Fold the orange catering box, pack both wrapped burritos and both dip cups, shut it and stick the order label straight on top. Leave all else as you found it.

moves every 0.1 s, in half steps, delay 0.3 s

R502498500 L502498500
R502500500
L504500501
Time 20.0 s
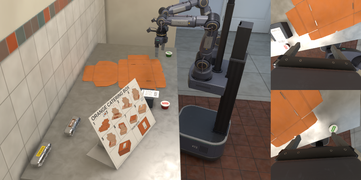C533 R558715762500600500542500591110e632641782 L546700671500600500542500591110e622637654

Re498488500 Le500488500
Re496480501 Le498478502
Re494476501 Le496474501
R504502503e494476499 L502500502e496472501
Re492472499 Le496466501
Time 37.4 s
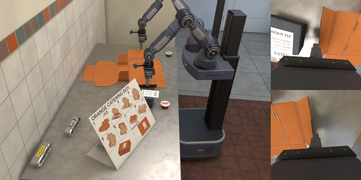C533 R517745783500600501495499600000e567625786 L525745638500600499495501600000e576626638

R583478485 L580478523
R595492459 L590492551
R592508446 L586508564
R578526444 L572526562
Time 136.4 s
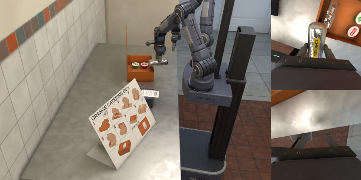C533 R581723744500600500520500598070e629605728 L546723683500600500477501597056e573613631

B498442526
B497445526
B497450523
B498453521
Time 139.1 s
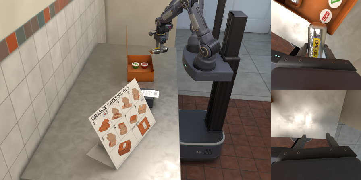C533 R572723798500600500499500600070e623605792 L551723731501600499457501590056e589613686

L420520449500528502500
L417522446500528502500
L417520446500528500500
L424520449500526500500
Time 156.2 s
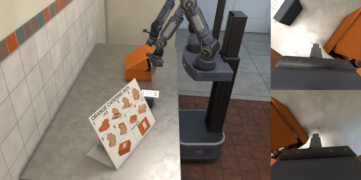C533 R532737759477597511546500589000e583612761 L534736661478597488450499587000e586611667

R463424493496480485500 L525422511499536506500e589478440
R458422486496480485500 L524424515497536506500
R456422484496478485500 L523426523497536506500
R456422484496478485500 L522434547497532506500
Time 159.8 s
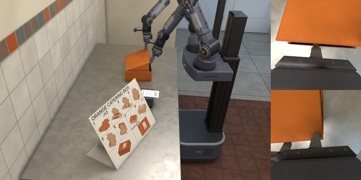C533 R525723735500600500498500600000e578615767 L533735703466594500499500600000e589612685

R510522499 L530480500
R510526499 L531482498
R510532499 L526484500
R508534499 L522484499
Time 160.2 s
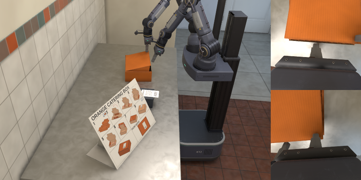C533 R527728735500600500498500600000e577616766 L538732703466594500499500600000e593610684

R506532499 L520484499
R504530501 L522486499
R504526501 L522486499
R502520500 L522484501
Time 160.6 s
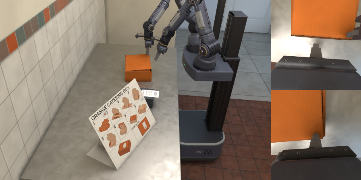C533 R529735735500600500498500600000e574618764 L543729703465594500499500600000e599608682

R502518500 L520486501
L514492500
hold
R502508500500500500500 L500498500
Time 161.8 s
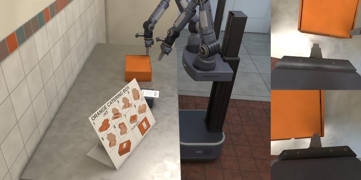C533 R528731737499600500498500600000e574618765 L549726694463593508491488599000e605604674

R447474575 L509502420531480508500e494508398
R450474572 L509502422529480508500e500512411
R449474574 L509504422529480506500e501516423
R454476570 L507504422529478506500e499518433
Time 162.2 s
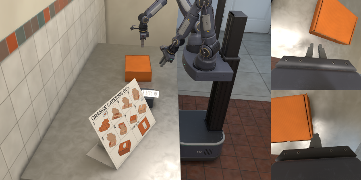C533 R517723752500600500498500600000e576617773 L550727677456587523478464591024e604603655

R472486545 L507504420529478506500e494520443
L507502420529480506500
L509502420529482506500
L507504420529480506500
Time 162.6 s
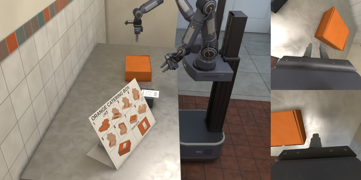C533 R507718767500600500498500600000e574620779 L551727661447577534467444576026e604606638

L507504418531480506500
L507502420529480508500
L507500420529480508500
L507500422529480506500
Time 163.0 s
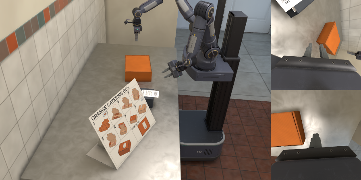C533 R506718767500600500498500600000e574621780 L552728643438566542460427556026e600611628

L505500422529480506500
L507502420531480508500
L507502420531480508500
L507500422527480508500
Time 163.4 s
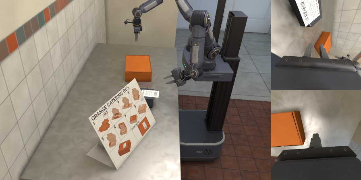C533 R506718767500600500498500600000e574621780 L554728625428553546458415531026e593620618

L505498452518488504500
hold
hold
hold
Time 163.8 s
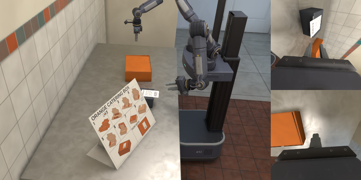C533 R506718767500600500498500600000e574621780 L555729609419539545460409507026e591632606

hold
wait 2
L500498502
hold
hold
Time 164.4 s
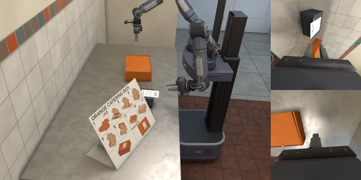C533 R506718767500600500498500600000e574621780 L555729608419538545460409505026e591633605

hold
L492514501500500512500
L480532499503500523500
L474540496504500527500
L472536496504500527500
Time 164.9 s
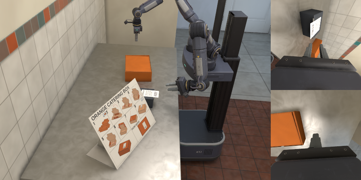C533 R506718767500600500498500600000e574621780 L555729608419538545460409505026e591633605

L472532498502500527500
L472532500503500525500
L469522502502500516500
L467510504501498508500e482526501
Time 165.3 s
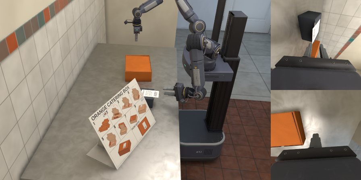C533 R506718767500600500498500600000e574621780 L549737608414522546477403503026e587649597

L467502507499498504500
L469500508499500504500
L481498503500500502500
hold
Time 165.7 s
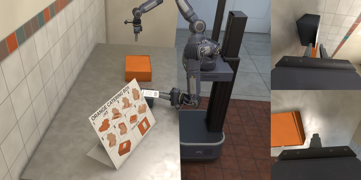C533 R506718767500600500498500600000e574621780 L542742608412510546490401502026e584659593

hold
hold
hold
L502498500500500500474
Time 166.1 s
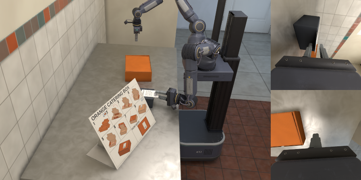C533 R506718767500600500498500600000e574621780 L538742608412508546491400502026e582660594

hold
L502498502
hold
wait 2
L502498500
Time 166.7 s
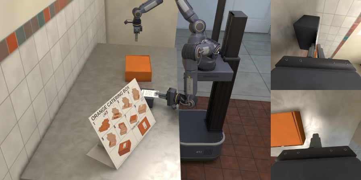C533 R506718767500600500498500600000e574621780 L538742608412508546491400501003e582660594

L504478501
L504452501
L505438505
L502440512
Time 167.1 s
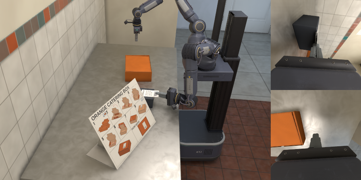C533 R506718767500600500498500600000e574621780 L538741608412508546491400501000e582660594

L498446532
L492456555500498500500
L487474579500496500500
L485490597500496500500
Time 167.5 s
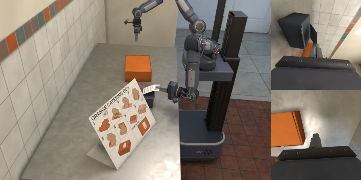C533 R506718767500600500498500600000e574621780 L538729610412509546491400501000e585649598

L484498601500496500500e470498526
L484498601500496500500e466504528
L484500603e462508527
L484500601500496500500e460514529
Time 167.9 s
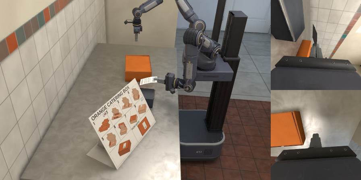C533 R506718767500600500498500600000e574621780 L535725628410509543491400501000e584641603

L484498599500496500500e457518532
L484498601500496500500e453520536
L485498597500496500500e450524541
L484500599500496500500
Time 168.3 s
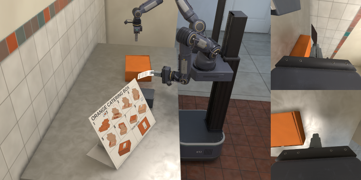C533 R506718767500600500498500600000e574621780 L531725646409509541491400501000e576643609

L484500603
L484500599500496500500
L485498597500496498500e454524568
L484500599500496498500e455524575
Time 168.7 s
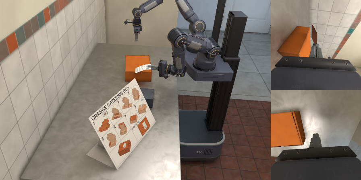C533 R506718767500600500498500600000e574621780 L526725671408509538490400501000e565648618

L484498599500496500500e461526575
L484500601500496500500e467528580
R502498500 L482498599500496500500
L486498589500496500500
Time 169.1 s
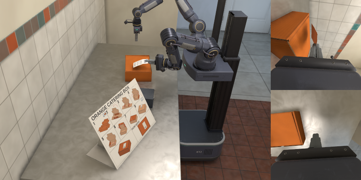C533 R506718767500600500498500600000e574621780 L522725693407510535490401500000e554654632

L492500557
L499500520
hold
hold
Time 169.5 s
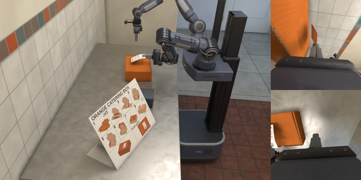C533 R506718767500600500498500600000e574621780 L519725713406510532490401500000e548660649

hold
hold
hold
L503498496
hold
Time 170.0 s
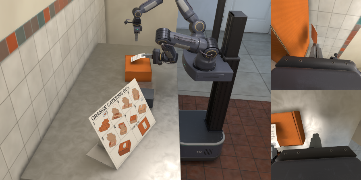C533 R506718767500600500498500600000e574621780 L519725714406510532490401500000e548661651

hold
hold
R496504459 L500514500
R489512418 L500530502
R485514401 L500534502
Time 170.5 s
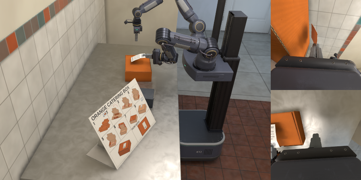C533 R506718767500600500498500600000e574621780 L519725713406510532490401500000e548660650

R487514403 L502530502
R487514403 L506526501
R487514403 L508524499
R487512405 L506520499
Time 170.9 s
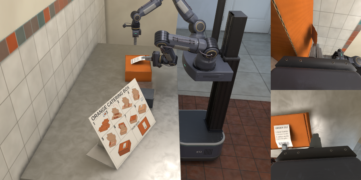C533 R503721751500600500498500600000e570623773 L518731714406510532490401500000e546665652

R489514404 L506518501
R495518408498500500500
R499524419
R502536440
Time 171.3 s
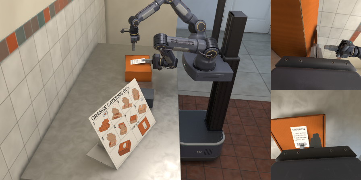C533 R500724730500600500498500600000e564628761 L519736714406510532490401500000e545671653

R503546462 L502500500
R502546482
R503542496e482524498
R502532502e486520502
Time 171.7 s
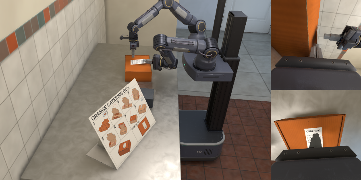C533 R500731714500600500498500600000e560634750 L519737714406510532490401500000e545672654

R502522502e490514501
R502510500
hold
hold
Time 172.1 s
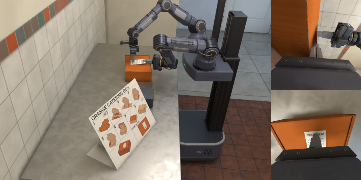C533 R500739713500600500498500600000e557639748 L519737714406510532490401500000e545672654

L502498500500500500512
hold
hold
hold
hold
